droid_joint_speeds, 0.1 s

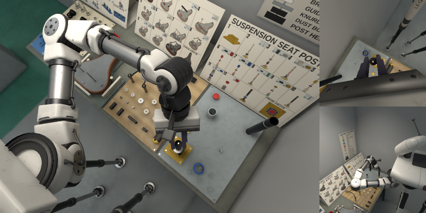R joints -45 96 74 131 -131 -77 -127, 468 -206 274, -41 -35 -84, -64 77 -1, 21. Torso joints 663. Base. Camera 423 -232 790, 19 26 -95, 60 -80 -9

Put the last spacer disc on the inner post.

[0.00, 0.00, 0.00, 0.00, 0.00, 0.00, 0.00, 0.68, 0.000, 0.000, 0.000, 0.00]
